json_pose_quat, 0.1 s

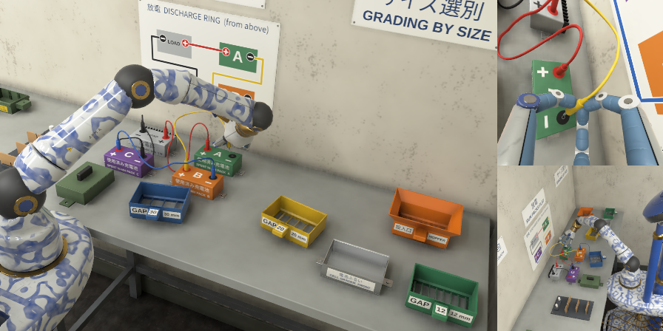R 636 -230 936, 50 54 -68, 83 -54 18, 7, tips 0 -14 132, 8 8 130, -5 7 131. Base. Camera -566 -753 1690, 79 30 -54, 39 -92 6
{"arm": {"position": [0.636, -0.230, 0.936], "rotation": [0.116, -0.788, -0.467, -0.384], "gripper": 0.007, "thumb": [0.000, -0.014, 0.132], "index": [0.008, 0.008, 0.130], "middle": [-0.005, 0.007, 0.131]}, "base": [0.000, 0.000, 0.000]}

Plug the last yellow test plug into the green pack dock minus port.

{"arm": {"position": [0.636, -0.231, 0.930], "rotation": [0.114, -0.788, -0.468, -0.383], "gripper": 0.001, "thumb": [0.000, -0.004, 0.126], "index": [0.000, 0.000, 0.124], "middle": [0.001, -0.001, 0.124]}}
